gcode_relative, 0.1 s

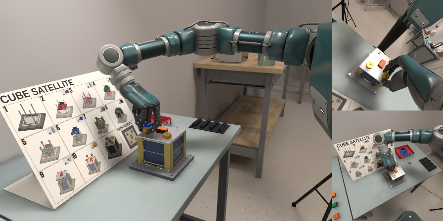R 526 -71 126, 1 0 -100, -99 12 -1, 16, tips 15 30 124, 24 62 126, 6 60 125, -10 43 56, -22 42 51. Base. Camera 269 620 420, 26 -91 -31, -96 -27 -1

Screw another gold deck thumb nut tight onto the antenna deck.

G91 G1 X0.0 Y0.0 Z0.0 A0.0 B0.0 C0.0 S1.1
